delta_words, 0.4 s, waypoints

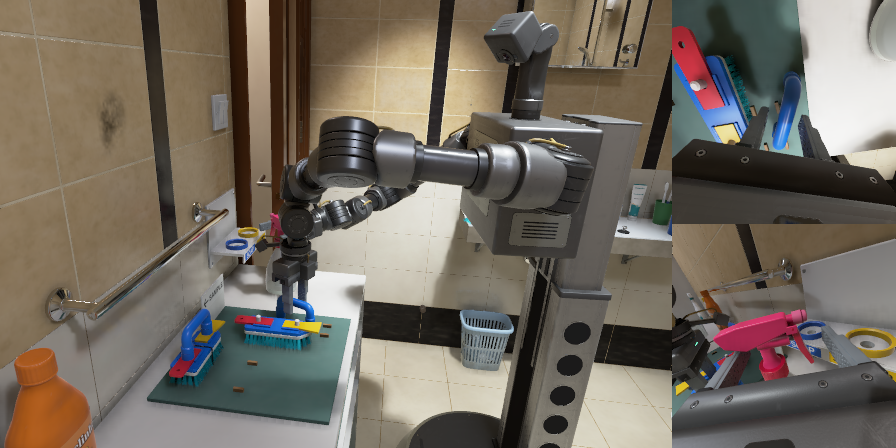R -151 405 1105, -80 6 -60, -60 0 80, 100. L -78 511 919, 0 100 1, 54 0 84, 43. Base. Camera 568, 1 32 95, 100 -3 0

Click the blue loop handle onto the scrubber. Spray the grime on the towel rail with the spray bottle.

R left 4 near 3 tipaway 0 L down 3 B500500500
